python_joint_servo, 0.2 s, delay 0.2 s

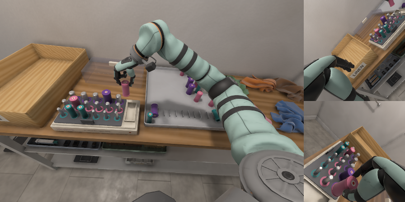R joints 71 55 -32 103 -124 96 147, 536 -132 995, 0 -1 -100, 50 87 -1, 16, tips 12 19 104, 12 57 105, 5 38 53. L joints -24 102 57 99 142 -87 11, 439 431 1094, 0 0 -100, -87 50 0, 81, tips 13 10 103, 18 -89 104, 3 -90 105. Torso joints 182. Base. Head -27 37. Camera 177 -39 1298, 57 -36 -73, -44 -89 9
right.servo_j([1.245, 0.961, -0.556, 1.798, -2.167, 1.680, 2.568])
right.gripper.move(0.016)
right.move_thumb(0.012, 0.019, 0.104)
right.move_index(0.012, 0.057, 0.105)
right.move_middle(0.005, 0.038, 0.053)
left.servo_j([-0.411, 1.778, 1.003, 1.729, 2.470, -1.524, 0.188])
left.gripper.move(0.081)
left.move_thumb(0.013, 0.010, 0.103)
left.move_index(0.018, -0.089, 0.104)
left.move_middle(0.003, -0.090, 0.105)
torso.move(0.182)
base.move(0.000, 0.000, 0.000)
head.move(-0.472, 0.642)

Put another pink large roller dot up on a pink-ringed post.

right.servo_j([1.360, 0.775, -0.662, 1.691, -2.243, 1.652, 2.613])
right.gripper.move(0.000)
right.move_thumb(0.014, 0.030, 0.101)
right.move_index(0.014, 0.047, 0.102)
left.servo_j([-0.410, 1.777, 1.004, 1.731, 2.470, -1.526, 0.191])
